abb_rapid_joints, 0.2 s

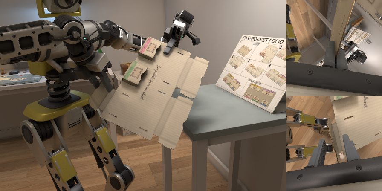R joints 94 57 -84 130 113 -67 -24, 308 -82 994, -10 53 -84, 99 10 -6, 36. L joints 32 62 -9 115 -58 82 74, 372 194 1057, 6 -85 -53, 48 -44 76, 1. Torso joints 371. Camera 817 -555 1191, -57 75 -33, 81 59 -6
T_ROB_R: MoveAbsJ [93.7,56.9,-83.8,129.9,113.2,-67.3,-24.0], vmax, fine, tool0;
T_ROB_R: g_MoveTo 36.2;
T_ROB_L: MoveAbsJ [32.3,61.9,-9.0,115.4,-58.4,82.4,73.5], vmax, fine, tool0;
T_ROB_L: g_MoveTo 1.4;
Set_torso [370.9];

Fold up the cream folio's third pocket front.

T_ROB_R: MoveAbsJ [93.9,57.1,-83.5,129.7,113.9,-67.6,-24.2], vmax, fine, tool0;
T_ROB_L: MoveAbsJ [32.1,61.9,-8.8,115.5,-58.5,82.4,73.4], vmax, fine, tool0;
T_ROB_L: g_MoveTo 0.1;
